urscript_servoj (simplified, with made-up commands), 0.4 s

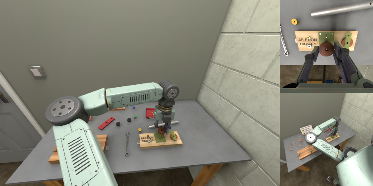R joints -46 107 78 119 70 92 -80, 612 -116 101, 0 0 -100, 8 -100 0, 40. Torso joints 598. Base. Camera 246 0 547, 86 0 -51, 0 -100 0
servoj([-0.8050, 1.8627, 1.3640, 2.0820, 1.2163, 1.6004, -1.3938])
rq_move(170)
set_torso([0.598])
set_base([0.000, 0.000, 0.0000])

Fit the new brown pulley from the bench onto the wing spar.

servoj([-0.8051, 1.8576, 1.3750, 2.0881, 1.2265, 1.5923, -1.3957])
rq_move(180)
